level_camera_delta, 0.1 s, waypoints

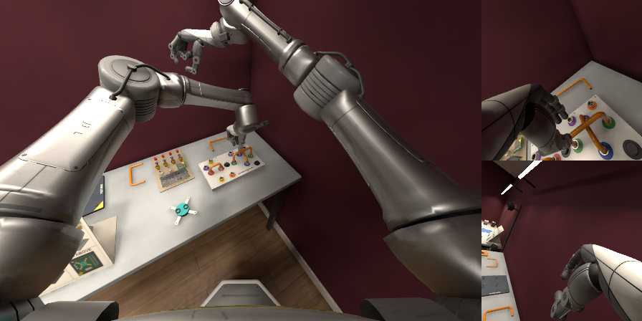R -204 190 617, -55 83 -9, -82 -51 26, 12, tips 16 31 122, 18 71 124, 7 47 80, -11 44 71. L -14 519 576, -1 100 -2, 47 -2 -88, 27, tips 15 -29 134, 26 -72 135, 7 -72 135, -11 -43 71. Base. Camera 1456, 0 74 68, 100 0 0

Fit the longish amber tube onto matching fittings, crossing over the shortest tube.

R500500501500500500501t500500500i500500500m500501499r500500500 L500487500500500500500t500500500i500501500m500500500r500500500 B500500500
